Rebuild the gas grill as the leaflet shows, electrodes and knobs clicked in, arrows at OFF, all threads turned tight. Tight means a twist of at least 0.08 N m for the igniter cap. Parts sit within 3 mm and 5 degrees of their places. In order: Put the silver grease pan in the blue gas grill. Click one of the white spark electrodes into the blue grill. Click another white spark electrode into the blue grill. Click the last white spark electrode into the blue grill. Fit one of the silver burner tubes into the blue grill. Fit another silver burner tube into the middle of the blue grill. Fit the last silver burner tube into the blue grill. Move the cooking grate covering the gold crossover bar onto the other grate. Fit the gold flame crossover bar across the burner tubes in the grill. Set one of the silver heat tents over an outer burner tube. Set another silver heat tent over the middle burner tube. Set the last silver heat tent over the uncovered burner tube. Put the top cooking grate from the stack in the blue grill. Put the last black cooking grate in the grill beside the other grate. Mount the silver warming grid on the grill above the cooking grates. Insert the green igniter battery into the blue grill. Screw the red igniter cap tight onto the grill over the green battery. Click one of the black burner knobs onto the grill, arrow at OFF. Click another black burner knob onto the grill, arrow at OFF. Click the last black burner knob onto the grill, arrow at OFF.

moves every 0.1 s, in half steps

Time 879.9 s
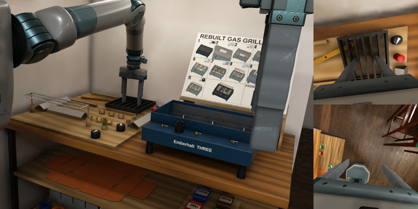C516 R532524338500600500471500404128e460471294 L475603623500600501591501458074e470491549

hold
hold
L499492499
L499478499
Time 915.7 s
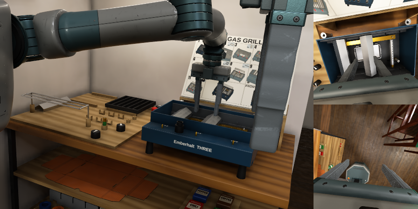C516 R532524338500600500471500404128e460471294 L547576523501600501591500458062e516493445

L387466557
L377484561e497470537
L374494561e499476547
L374496561e499478552
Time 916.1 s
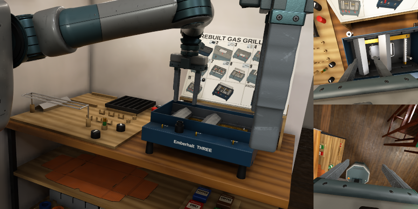C516 R532524338500600500471500404128e460471294 L527571534501600501591499459062e516486451

L373498563e499484561
L373496563e496482566
L373498563e493482575
L373498563
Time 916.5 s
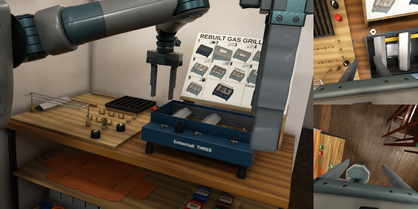C516 R532524338500600500471500404128e460471294 L506572545501600501591499458062e515482464

L373498560
L372496561
L373496560501500501500
L374498561501500501504
